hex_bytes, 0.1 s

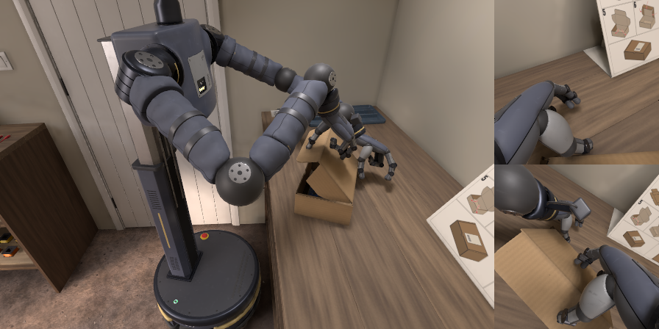R 206 403 671, -27 95 16, 95 29 -8, 85, tips 15 -3 124, 24 97 125, 7 97 125, -10 40 66, -21 39 60. L 379 525 701, -7 87 -50, -99 0 13, 62, tips 15 -8 125, 23 -86 126, 7 -86 125, -10 -41 66, -21 -39 59. Base. Camera 1439, -3 55 83, 100 5 0

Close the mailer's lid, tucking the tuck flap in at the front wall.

7F87B18177E382287D1F48008008008008008008008008008008008008008008007FD8077FF800800800568800800800800800800800800800800800800800800800800800800
